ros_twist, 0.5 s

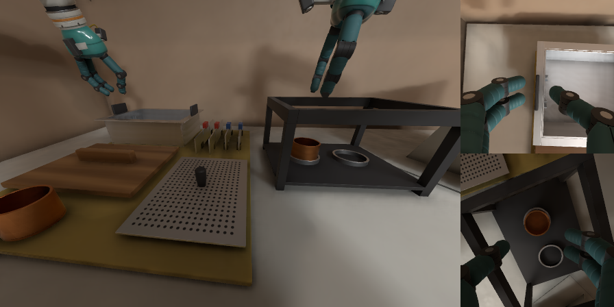R 459 -242 168, 8 10 -99, 84 -54 1, 65, tips 0 -42 145, 12 40 147, -12 40 147. L 747 233 154, 41 -12 -91, -30 -96 0, 28, tips 0 23 145, 12 -22 146, -12 -22 146. Base. Camera 191 -17 177, 89 -17 -43, -19 -98 0

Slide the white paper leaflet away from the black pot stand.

right_twist: {linear: {x: -0.030, y: -0.047, z: 0.024}, angular: {x: -0.05, y: 0.04, z: -0.70}}
right_gripper: {position: 0.071}
right_thumb: {thumb_x: 0.000, thumb_y: 0.000, thumb_z: 0.000}
right_index: {index_x: 0.000, index_y: 0.000, index_z: 0.000}
right_middle: {middle_x: 0.000, middle_y: 0.000, middle_z: 0.000}
left_twist: {linear: {x: 0.000, y: 0.000, z: 0.000}, angular: {x: 0.00, y: 0.00, z: 0.00}}
left_gripper: {position: 0.028}
left_thumb: {thumb_x: 0.000, thumb_y: 0.000, thumb_z: 0.000}
left_index: {index_x: 0.000, index_y: 0.000, index_z: 0.000}
left_middle: {middle_x: 0.000, middle_y: 0.000, middle_z: 0.000}
cmd_vel: {linear: {x: 0.000, y: 0.000}, angular: {z: 0.000}}
